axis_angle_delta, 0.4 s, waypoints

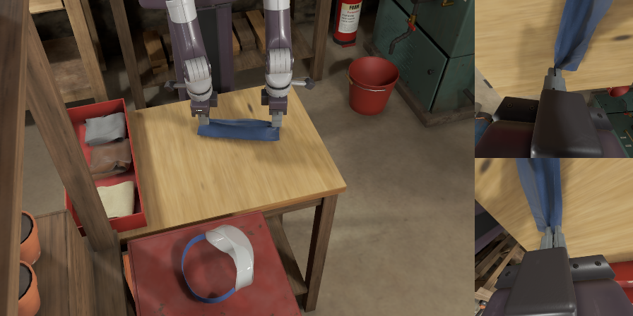R 475 -94 874, -19 5 -98, 94 -29 -20, 6. L 554 107 886, -4 2 -100, -96 26 4, 2. Base. Camera 1555 -219 1874, -66 14 -74, 23 97 -3

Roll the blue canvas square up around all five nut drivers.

right position: 1.0 -0.2 -1.0; rotation: 0.46 0.89 -0.01 1.0; gripper: 0.7
left position: 1.0 -0.2 -2.0; rotation: -0.14 0.95 0.27 1.1; gripper: 0.0
base: 0.0 0.0 0.0
